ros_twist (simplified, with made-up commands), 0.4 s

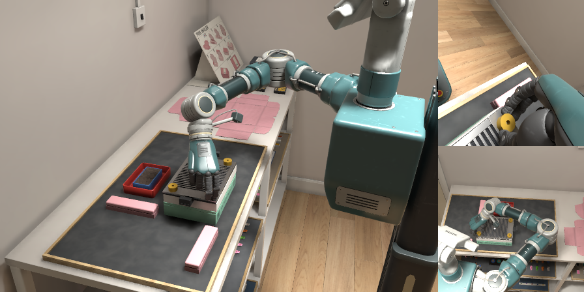R 407 25 110, 0 -2 -100, -56 83 -1, 18, tips 14 29 124, 24 62 126, 6 62 125, -10 40 61, -21 40 55. Base. Camera 20 855 743, 35 -81 -48, -91 -41 2

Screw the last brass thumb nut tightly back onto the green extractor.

twist: {linear: {x: 0.001, y: 0.003, z: 0.000}, angular: {x: 0.00, y: -0.02, z: -1.52}}
gripper: {position: 0.003}
thumb: {thumb_x: 0.000, thumb_y: 0.000, thumb_z: 0.000}
index: {index_x: 0.000, index_y: 0.000, index_z: 0.000}
middle: {middle_x: 0.000, middle_y: 0.000, middle_z: 0.000}
ring: {ring_x: 0.000, ring_y: 0.002, ring_z: -0.010}
little: {little_x: -0.001, little_y: -0.001, little_z: -0.004}
cmd_vel: {linear: {x: 0.000, y: 0.000}, angular: {z: 0.000}}
